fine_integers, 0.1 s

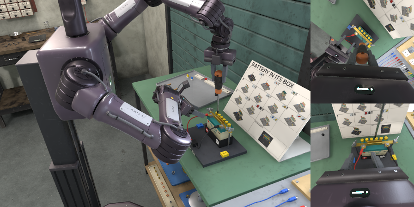R 481 77 153, 76 21 -61, 27 -96 0, 54. L 555 45 324, 0 0 -100, 81 -59 0, 31. Base. Camera 278 -887 814, 1 85 -52, 99 -7 -8
48111,7716,15339,-26942,-3700,-13167,5414,55493,4519,32416,28014,14193,-17,3083,0,0,0

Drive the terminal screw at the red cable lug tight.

48111,7689,15316,-26932,-3690,-13168,5414,55269,5222,32452,24456,19714,-27,2167,1,8,-2
